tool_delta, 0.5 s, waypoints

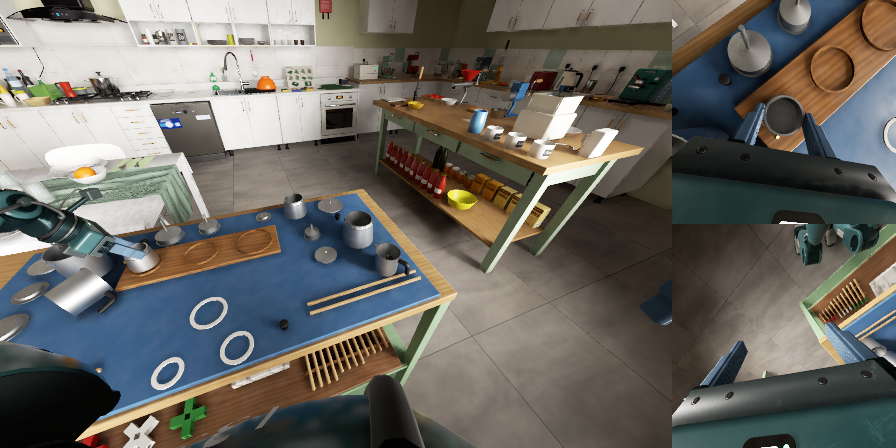R 380 203 109, 0 100 0, -98 0 19, 110. L -520 408 407, 26 87 42, 84 0 -54, 53. Base. Head 11 39. Camera 1314, 0 62 78, 100 0 0

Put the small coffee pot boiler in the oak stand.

R500500500 L496501506500500500490 B500500500
